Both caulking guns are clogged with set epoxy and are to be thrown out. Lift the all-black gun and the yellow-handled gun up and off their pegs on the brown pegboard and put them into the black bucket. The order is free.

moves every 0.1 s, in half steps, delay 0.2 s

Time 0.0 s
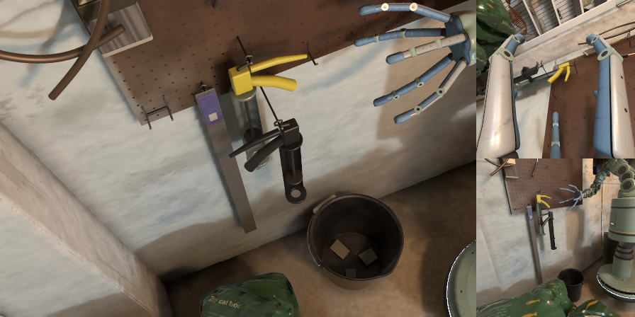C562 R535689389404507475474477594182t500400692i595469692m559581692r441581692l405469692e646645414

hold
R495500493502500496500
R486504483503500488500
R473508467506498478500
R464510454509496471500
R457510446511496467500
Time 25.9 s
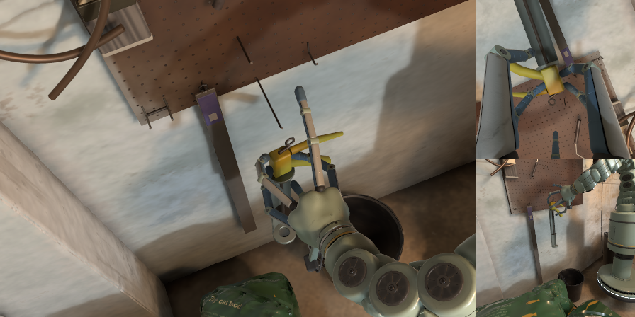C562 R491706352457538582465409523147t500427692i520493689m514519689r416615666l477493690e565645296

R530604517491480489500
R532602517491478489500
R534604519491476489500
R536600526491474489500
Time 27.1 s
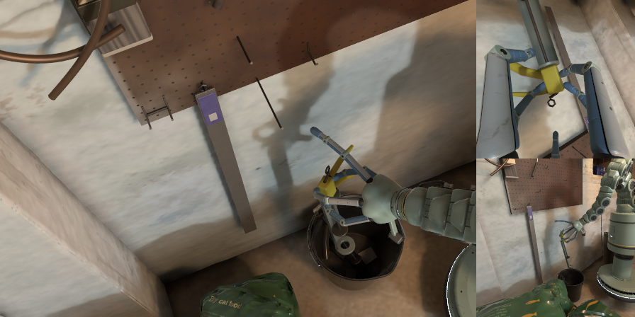C562 R514770369432561541437423509147t500428692i520494689m514519689r416615666l477492690e568675315

R547582549491468489500
R546578547491470489500
R542570542491474489500e512546626
R531552531495480493500
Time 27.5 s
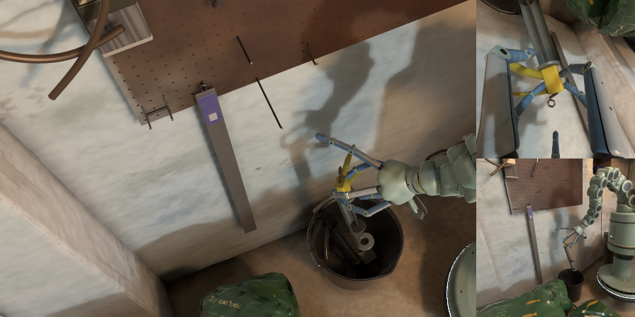C562 R524789378430569521430429499146t500428692i520494689m514519689r416615666l477492690e566689341

R522536522496486496500
R509516511498492496500
hold
hold
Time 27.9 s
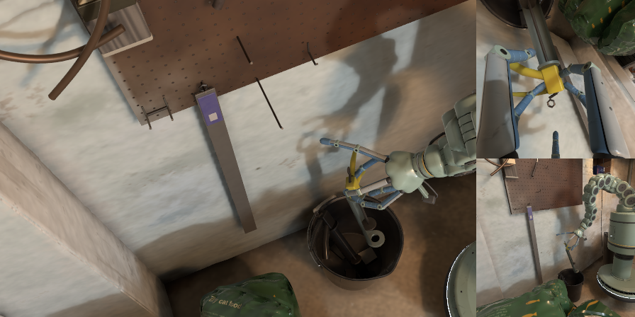C562 R529798382431572511427432494146t500428692i519494689m514519689r416615666l477492691e569694356

R501512510500494500500
R500530522500486500500
R499556526500484500500
R500572518500484500500e529554595
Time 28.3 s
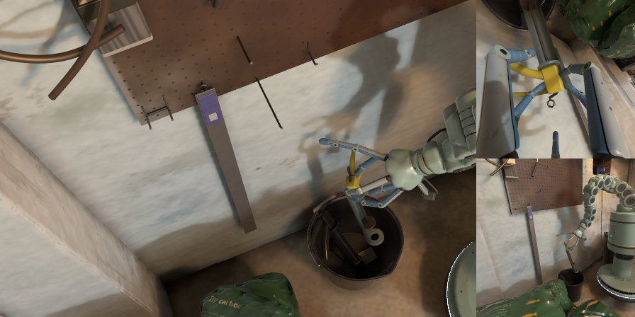C562 R529801384431572507427432491146t500428692i519494689m514519689r416615666l477492691e570697362

R501584512500490500500e531564595
R503590508
R500590500
R500590498
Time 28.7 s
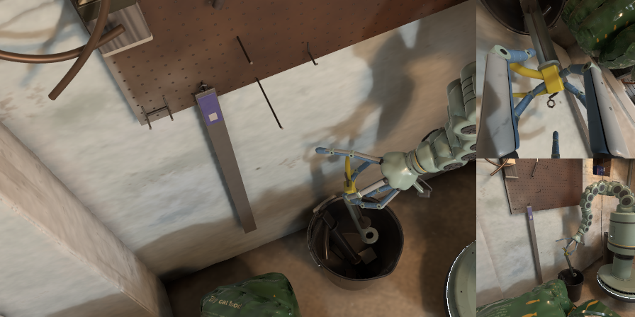C562 R529819387431572502428432485146t500428692i519494689m514519689r416615666l476492691e577710380

R500590500500498498500
R504590500501500492500
R502586500501500488500
R500584498499500486500
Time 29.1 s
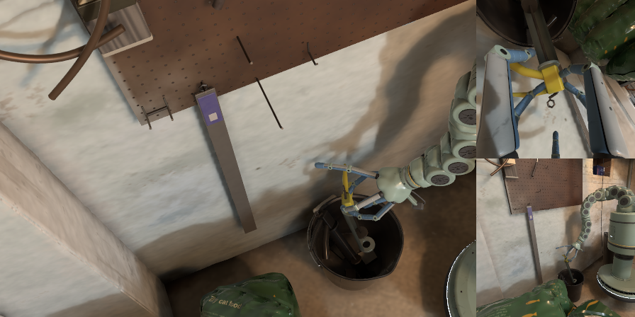C562 R528839387432573502427433485146t500428692i519494689m514519689r416615666l476492691e585729393

R502578500498500480500e473548493
R500568500500500476500e450530477
R496554500503500474500e451518471
R498542498501502474500e455508471
